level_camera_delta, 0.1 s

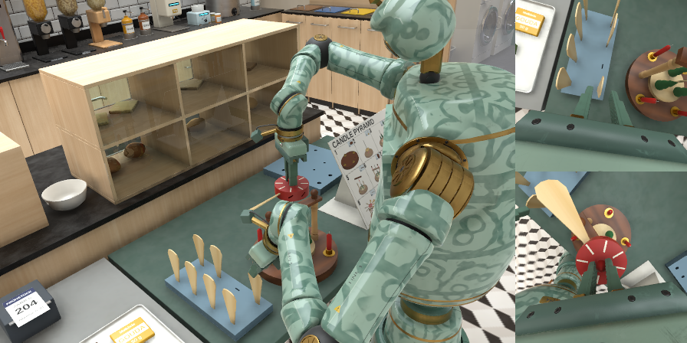R 47 586 1025, -1 100 0, -29 0 96, 17. L -46 701 814, -36 86 35, 71 0 71, 30. Base. Camera 853, -3 48 88, 100 7 0

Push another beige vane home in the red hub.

R500500500500500500483 L496521504500500499500 B500500500
